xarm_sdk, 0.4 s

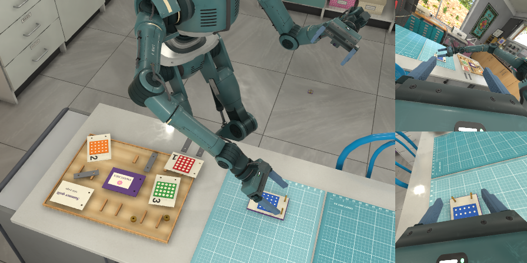R 670 -233 54, 70 40 -59, 50 -87 0, 91. L 464 168 288, 23 -97 -7, -92 -24 32, 110. Base. Camera 1073 -884 1136, -52 43 -74, 63 78 0
right.set_servo_cartesian([669.7, -233.2, 53.5, 179.9, -53.9, 30.1])
right.set_gripper_position(704)
left.set_servo_cartesian([464.2, 167.8, 287.6, 102.3, -70.7, 1.7])
left.set_gripper_position(850)
base.move(0.0, 0.0, 0.0)

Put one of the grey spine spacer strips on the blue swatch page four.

right.set_servo_cartesian([663.9, -237.1, 118.1, 179.9, -53.9, 30.1])
left.set_servo_cartesian([464.0, 168.0, 287.6, 102.2, -70.7, 1.8])
base.move(0.0, 0.2, 0.0)
